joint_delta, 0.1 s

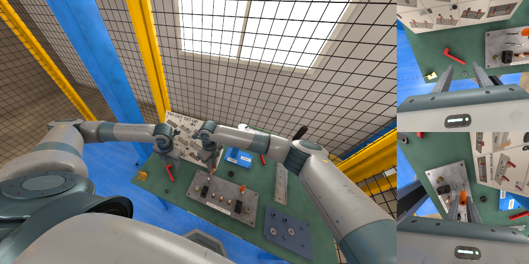R joints 68 -2 -94 87 73 -96 24, 476 98 1006, -8 -18 -98, 92 -39 0, 21. L joints 46 62 -72 132 60 -87 68, 403 306 1012, 0 0 -100, 0 -100 0, 60. Torso joints 939. Base. Camera 129 35 1668, 63 26 -73, 39 -92 0

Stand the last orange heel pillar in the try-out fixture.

R497498499495496504497479 L500501500500500501499500 B500500500
